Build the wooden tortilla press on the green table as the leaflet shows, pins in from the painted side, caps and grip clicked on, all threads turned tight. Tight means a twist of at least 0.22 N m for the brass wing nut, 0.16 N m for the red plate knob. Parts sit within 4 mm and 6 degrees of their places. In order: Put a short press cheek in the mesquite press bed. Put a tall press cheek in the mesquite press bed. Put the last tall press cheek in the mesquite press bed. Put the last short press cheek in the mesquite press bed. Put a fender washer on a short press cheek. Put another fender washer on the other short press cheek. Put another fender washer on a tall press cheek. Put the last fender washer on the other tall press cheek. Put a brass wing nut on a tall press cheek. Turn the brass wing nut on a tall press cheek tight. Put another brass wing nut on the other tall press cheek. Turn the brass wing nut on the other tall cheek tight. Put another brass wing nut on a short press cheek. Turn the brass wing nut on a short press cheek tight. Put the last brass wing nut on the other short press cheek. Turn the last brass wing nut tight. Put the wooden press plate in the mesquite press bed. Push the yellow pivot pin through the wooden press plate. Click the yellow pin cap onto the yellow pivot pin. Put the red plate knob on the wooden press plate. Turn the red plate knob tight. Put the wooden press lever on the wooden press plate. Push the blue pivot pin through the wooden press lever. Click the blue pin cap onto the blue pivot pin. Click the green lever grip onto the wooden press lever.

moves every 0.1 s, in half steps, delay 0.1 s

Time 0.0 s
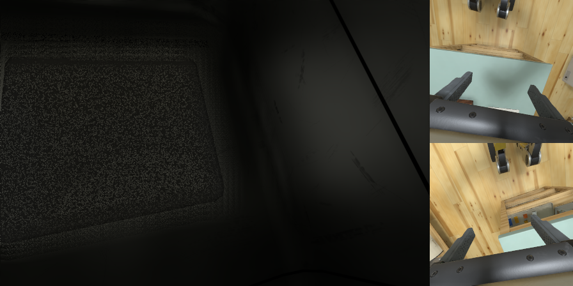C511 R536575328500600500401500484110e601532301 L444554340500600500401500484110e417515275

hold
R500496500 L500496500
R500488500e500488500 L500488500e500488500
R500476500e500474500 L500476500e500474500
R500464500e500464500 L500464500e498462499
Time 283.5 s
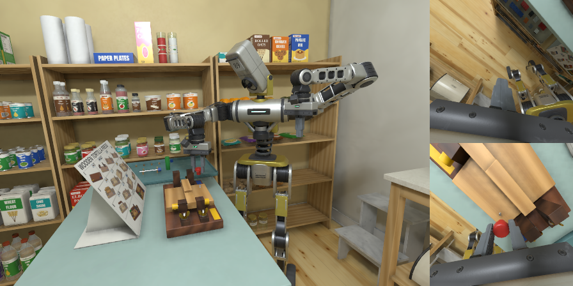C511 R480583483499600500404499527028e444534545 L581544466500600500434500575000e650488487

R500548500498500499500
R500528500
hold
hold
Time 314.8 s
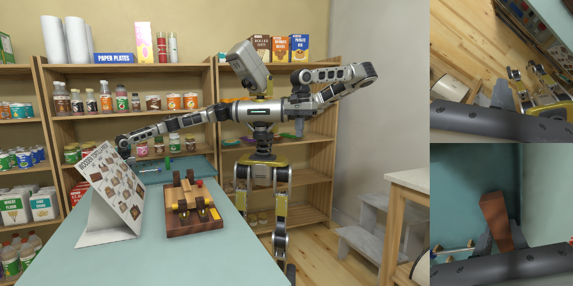C511 R372606552491596525406500466032e436539577 L580544466500600500434500575000e650488487

R503382499
R508374498501496498500
R518378497500490496500
R550396490499472490500
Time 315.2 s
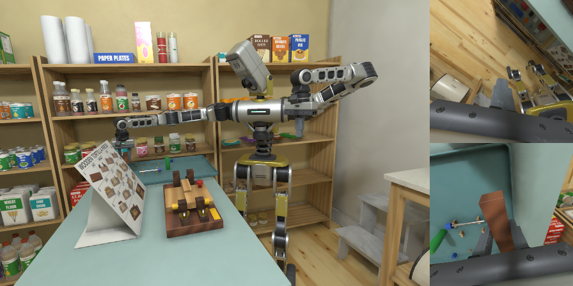C511 R373581552491597524407500464032e435531582 L581544466500600500434500575000e650488487

R581422485496454486500
R606456481496442484500
R619484479495436481500
R623500477495432481500
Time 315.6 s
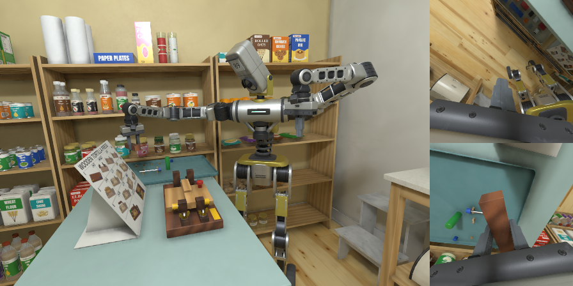C511 R391566548492598519425507434032e436525594 L581544466500600500434500575000e650488487

R623502477494432483500
R622502474493432484500
R620502473493432484500
R613504469492432486500
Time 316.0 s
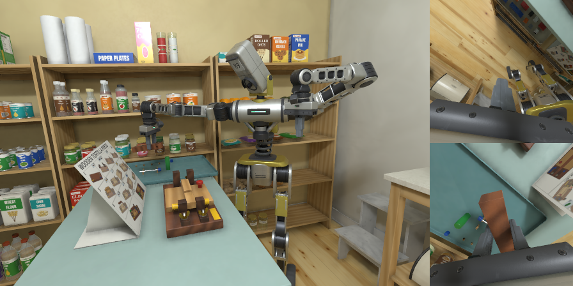C511 R416566543495599511467509406032e439521605 L581544466500600500434500575000e650488487

R607504463491430488500
R597502457490430489500
R589502450492430490500
R580500443491432492500
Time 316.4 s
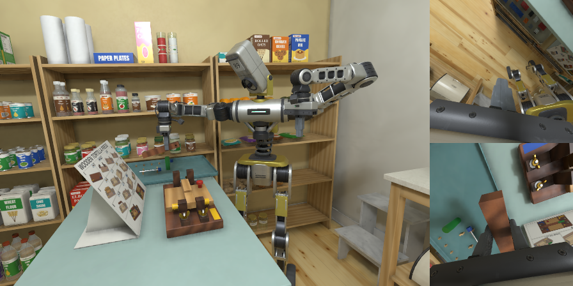C511 R438567536499600503517504402032e440520606 L581544466500600500434500575000e650488487

R573500439490432494500
R565500434489432496500
R556500428488432497500e487520435 Le500500500
R548500422487432499500
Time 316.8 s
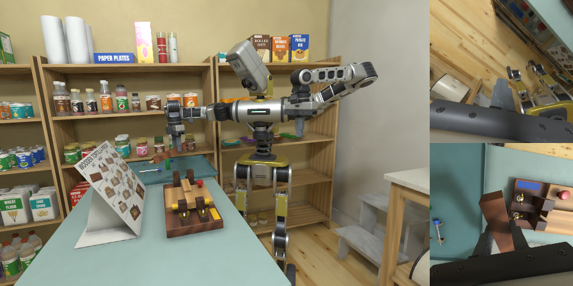C511 R453567522503600497563496423032e436525595 L581544466500600500434500575000e650488487

R540498417486432501500
R535500414485432503500
R529500408484432504500
R527500407484432504500
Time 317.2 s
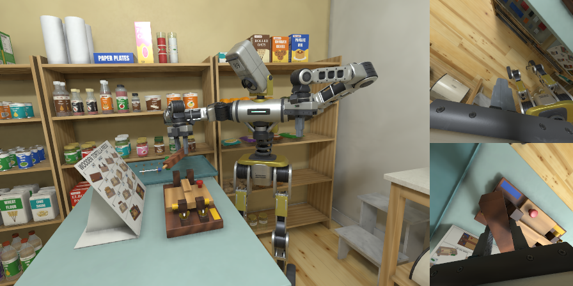C511 R461567504506599488593490464032e435530579 L581544466500600500434500575000e650488487

R525500406485432505500
R524508408483434509500
R524520412483438509500
R518534430484450507500
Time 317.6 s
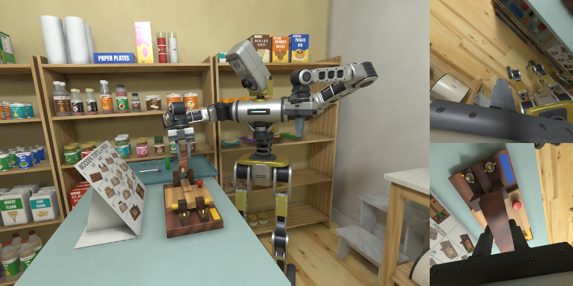C511 R466568484509598481599494514032e437534561 L581544466500600500434500575000e650488487

R513548447487462506500
R508560467492476505500
R504566481496486502500
R501560491497494501500e502516504
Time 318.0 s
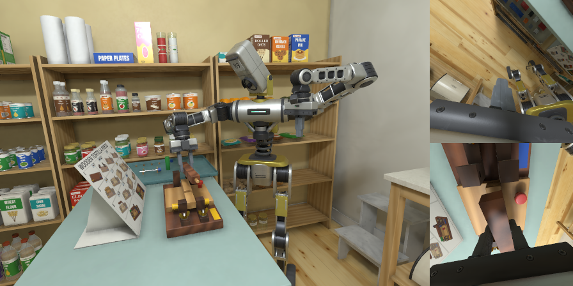C511 R469579474510597477592499539032e441539554 L581544466500600500434500575000e650488487

R501550498
R499528502
hold
hold
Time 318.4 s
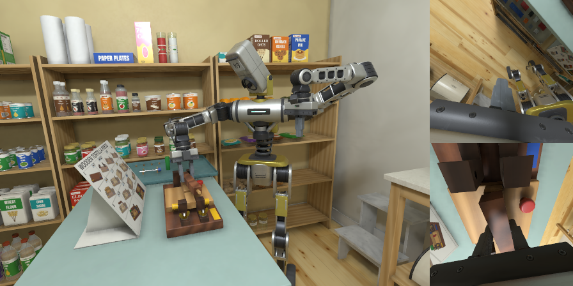C511 R469588473511597476592500540032e441542555 L581544466500600500434500575000e650488487

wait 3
R501498498
hold
hold
R500498500
hold
hold
R501502503
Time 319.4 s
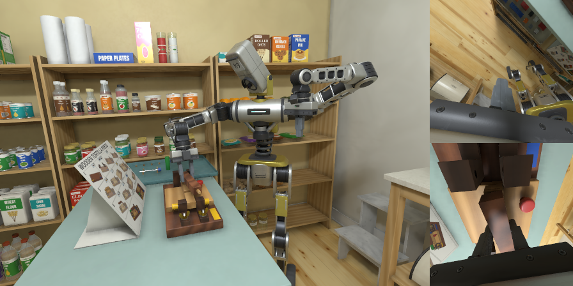C511 R469588473511597476592500540032e441542554 L581544466500600500434500575000e650488487

R499504506
R498506508
R499504506
R498502508
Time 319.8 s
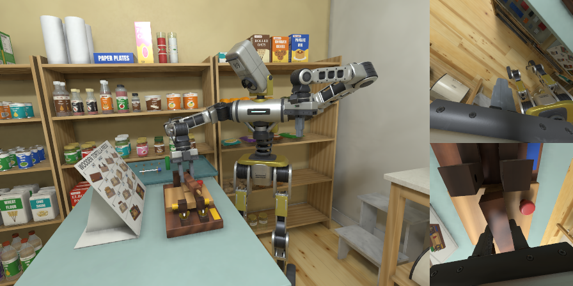C511 R469589474511597476592500540032e441542555 L581544466500600500434500575000e650488487

R497500510
R500498507
R504498505
R499500502500508500500
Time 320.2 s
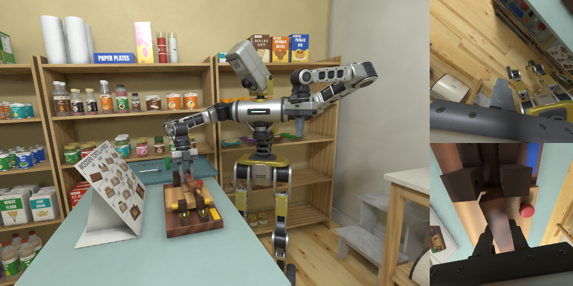C511 R469589476511597476592500540032e440542557 L581544466500600500434500575000e650488487

R493500500500516500500
R490500501500522500500
R490500501500522500500
R492500505
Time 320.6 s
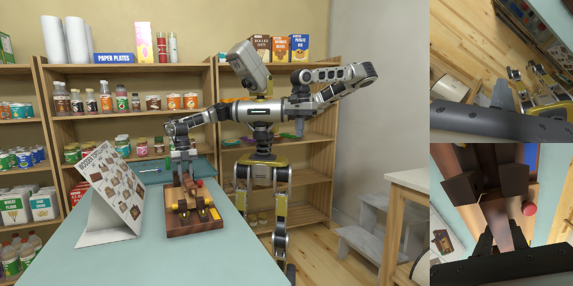C511 R467589476507597475596500529032e440542557 L581544466500600500434500575000e650488487

R495500509
R496500511498502499500
R497498510
R497498510
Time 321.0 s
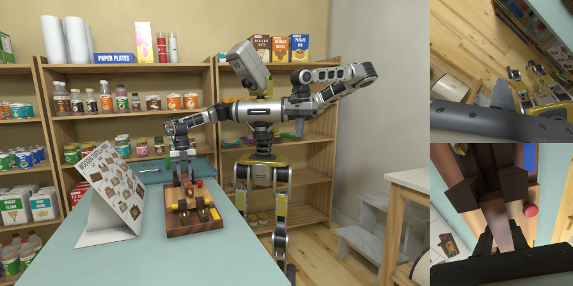C511 R466589477507596475597500525032e440542559 L581544466500600500434500575000e650488487

R497498510
R497500510
R498500511
R498500511
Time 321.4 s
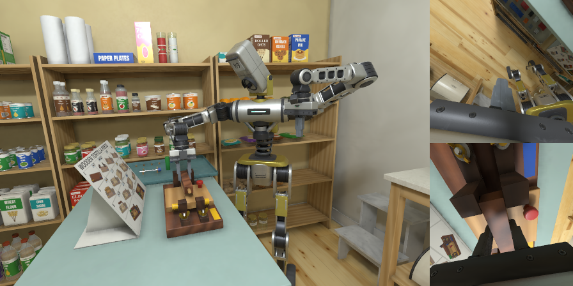C511 R465589479507596475597500525032e439541562 L581544466500600500434500575000e650488487

R498498511
R497498510
R497500510
R499502506
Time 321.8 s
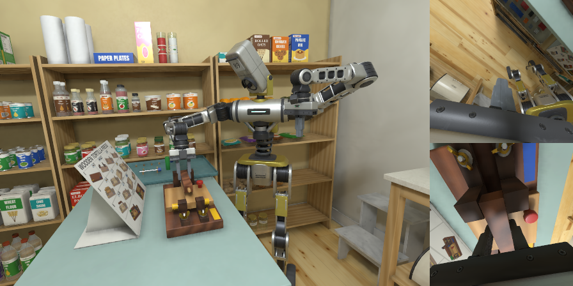C511 R464589482507596475597500525032e438541564 L581544466500600500434500575000e650488487

R501502503
hold
R500500500
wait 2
R500500500500500500512
hold
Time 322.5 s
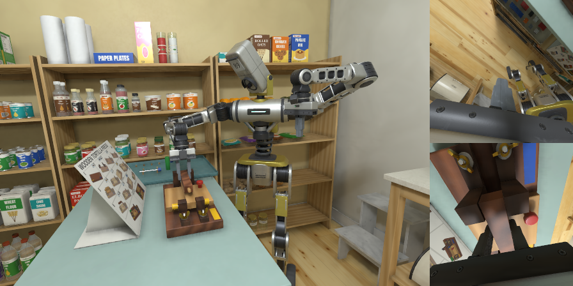C511 R464589482507596475597500525032e438541565 L581544466500600500434500575000e650488487

hold
hold
R499486502
R498454503500502500500
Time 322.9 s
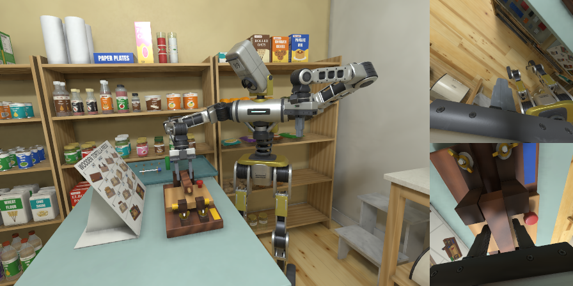C511 R464589482507597475597500526044e438541565 L581544466500600500434500575000e650488487

R491432516503508499500
R476430541505520496500
R465448563509528493494
R458472575509534493500
